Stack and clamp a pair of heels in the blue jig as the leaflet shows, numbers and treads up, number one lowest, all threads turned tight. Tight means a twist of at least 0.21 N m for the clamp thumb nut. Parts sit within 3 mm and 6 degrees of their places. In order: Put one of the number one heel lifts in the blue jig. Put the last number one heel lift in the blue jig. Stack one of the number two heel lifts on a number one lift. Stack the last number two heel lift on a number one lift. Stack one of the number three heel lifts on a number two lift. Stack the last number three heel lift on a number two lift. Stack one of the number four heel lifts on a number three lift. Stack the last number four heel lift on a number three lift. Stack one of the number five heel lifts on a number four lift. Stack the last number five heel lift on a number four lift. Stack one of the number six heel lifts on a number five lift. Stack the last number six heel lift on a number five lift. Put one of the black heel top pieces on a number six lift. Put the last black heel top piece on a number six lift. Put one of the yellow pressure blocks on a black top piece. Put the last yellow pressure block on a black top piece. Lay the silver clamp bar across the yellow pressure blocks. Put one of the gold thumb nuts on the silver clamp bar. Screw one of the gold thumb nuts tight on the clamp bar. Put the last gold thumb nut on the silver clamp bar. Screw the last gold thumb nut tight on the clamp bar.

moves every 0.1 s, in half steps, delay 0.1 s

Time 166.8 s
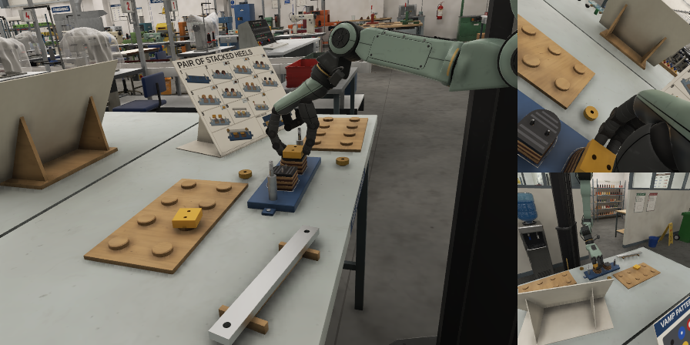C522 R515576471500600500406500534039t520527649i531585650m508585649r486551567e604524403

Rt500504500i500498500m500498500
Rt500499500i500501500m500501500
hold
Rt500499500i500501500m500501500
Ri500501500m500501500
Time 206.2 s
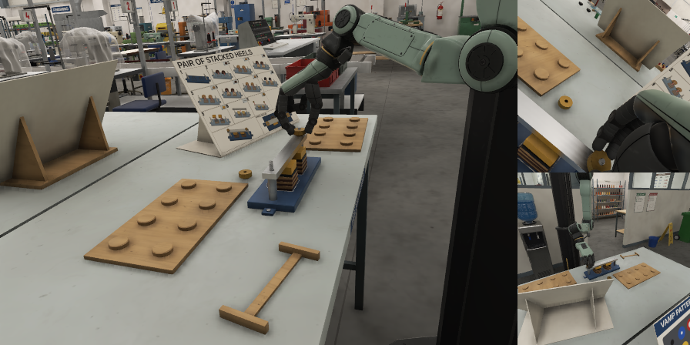C522 R521569488500600500403500525023t520536648i531577650m508578649r487548577e594525412

R500500500500538500500t503529490i497483495m499484494
R500500500500546500500i497484495r500500497
R502500501500548500500r500501497
R502500501500548500500t506529489r500501497
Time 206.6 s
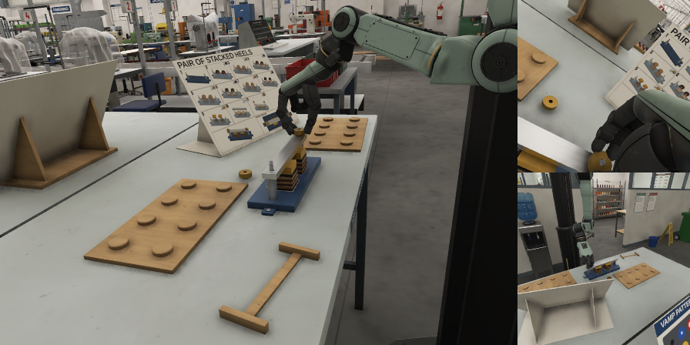C522 R520569488500600499414501552022t517536648i532575650m507578649r487549573e597524408

R502500501502548501500
R502500501503548499500r500501497
R502500501501548498500
R502500501500548500500
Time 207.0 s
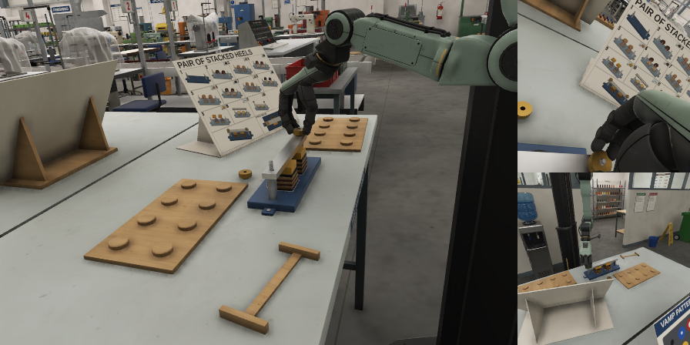C522 R520569488500600500438500579021t515537647i532575650m507578649r487550570e601524406

R502500501500548500500t511528490m500483493r500501498
R504500502498548499500
R504500502499548497500t513528490
R503500499501548498500
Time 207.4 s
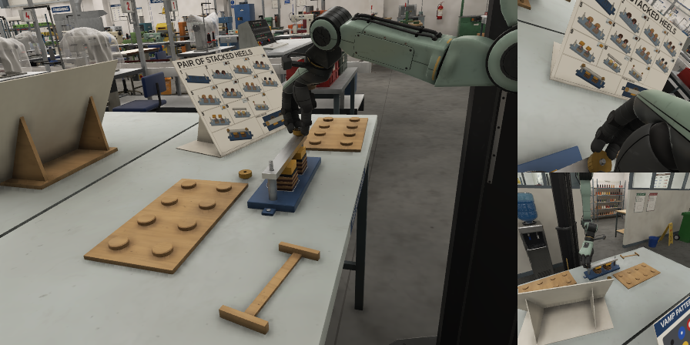C522 R520568488500600500474500597020t513537647i532574649m508578650r487551567e601524409

R503500499500550500500t515529489
R504500500498550499500
R504502500499548497500
R503502499499536497500t517529489
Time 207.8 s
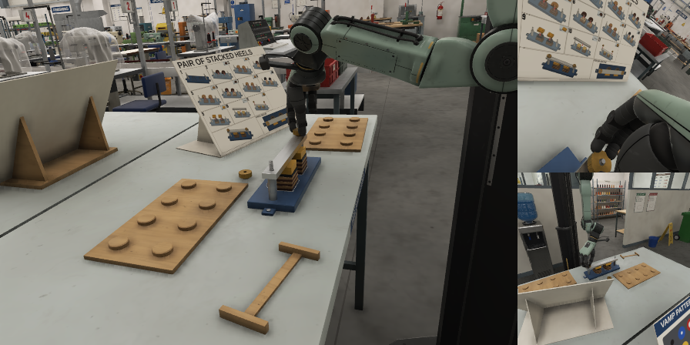C522 R520568488499600500505500600020t512537647i533574650m508579650r487551567e597525412

R503500499498524499500t519529489i495485494
R504500500498520499500
R502500501500494500500t522529489i495484494m499482492
R504500500501486498500
